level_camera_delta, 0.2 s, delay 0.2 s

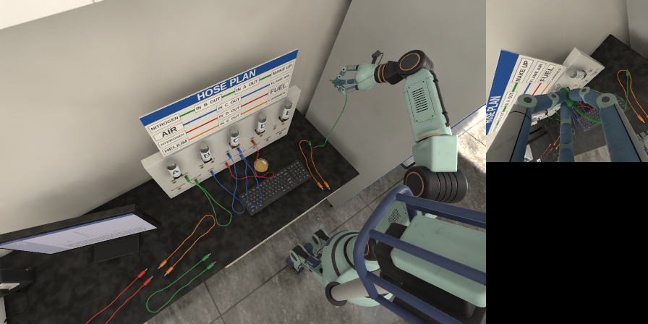R 385 616 677, -52 70 50, 47 72 -51, 9, tips 0 -10 143, 13 5 144, -12 5 144. Base. Camera 1216, 1 89 46, 100 -1 0

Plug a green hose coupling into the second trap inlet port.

R502471499504494504491t500500500i484498492m516498492
